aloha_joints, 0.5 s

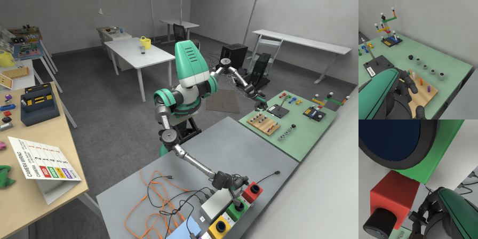R joints 90 28 -76 43 -57 70 -70, 710 -111 977, 25 97 -6, -3 -5 -100, 1, tips 19 34 106, 19 53 108, 7 45 62, -10 43 56, -22 42 51. L joints 60 117 -55 131 -121 54 -69, 439 470 991, 44 -20 -87, -42 -91 -1, 14, tips 17 -27 107, 17 -68 108, 6 -43 74, -10 -40 66, -21 -39 59. Torso joints 213. Base. Camera 780 -635 1748, -58 46 -68, 60 80 2
[1.051, 2.034, -0.956, 2.280, -2.111, 0.951, -1.201, 0.14, 0.017, -0.027, 0.107, 0.017, -0.068, 0.108, 0.006, -0.043, 0.074, -0.010, -0.040, 0.066, -0.021, -0.039, 0.059, 1.577, 0.496, -1.320, 0.742, -0.991, 1.230, -1.216, 0.01, 0.019, 0.034, 0.106, 0.019, 0.053, 0.108, 0.007, 0.045, 0.062, -0.010, 0.043, 0.056, -0.022, 0.042, 0.051, 0.213, 0.000, 0.000, 0.000]

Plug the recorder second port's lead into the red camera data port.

[1.048, 2.025, -0.953, 2.276, -2.113, 0.957, -1.202, 0.14, 0.017, -0.027, 0.107, 0.017, -0.068, 0.108, 0.006, -0.043, 0.074, -0.010, -0.040, 0.066, -0.021, -0.039, 0.059, 1.584, 0.457, -1.316, 0.665, -0.988, 1.250, -1.248, 0.00, 0.019, 0.044, 0.100, 0.023, 0.037, 0.097, 0.007, 0.045, 0.062, -0.010, 0.043, 0.055, -0.021, 0.041, 0.051, 0.213, 0.000, 0.000, 0.000]
